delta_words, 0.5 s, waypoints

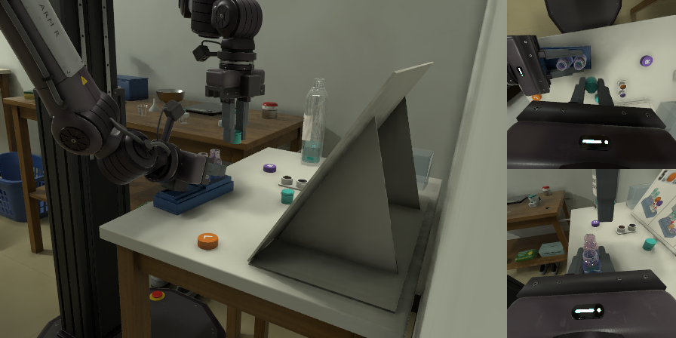R -66 241 728, 53 31 79, 83 0 -56, 26. L -27 175 738, 1 100 0, 66 0 75, 22. Base. Camera 289, 2 31 95, 100 -5 0

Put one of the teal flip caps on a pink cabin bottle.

R right 0 tipaway 0 close 26 L left 6 down 1 near 3 ccw 4 close 22 B500500500
